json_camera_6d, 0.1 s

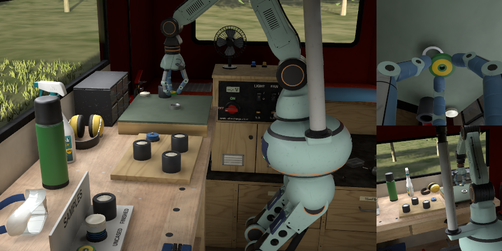R -60 -140 1825, 1 94 34, -99 -3 11, 33, tips 0 -22 146, 24 14 146, -21 12 146. Base. Camera 609, 0 -94 -33
{"arm": {"position": [-0.060, -0.140, 1.825], "rotation": [-0.115, 0.335, -0.935, -0.993, -0.033, 0.110], "gripper": 0.033, "thumb": [0.000, -0.022, 0.146], "index": [0.024, 0.014, 0.146], "middle": [-0.021, 0.012, 0.146]}, "base": [0.000, 0.000, 0.000]}

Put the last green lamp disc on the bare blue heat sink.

{"arm": {"position": [-0.074, -0.127, 1.776], "rotation": [-0.114, 0.329, -0.938, -0.993, -0.033, 0.110], "gripper": 0.018, "thumb": [0.000, -0.017, 0.144], "index": [0.017, 0.010, 0.143], "middle": [-0.013, 0.009, 0.143]}, "base": [0.000, 0.000, 0.000]}
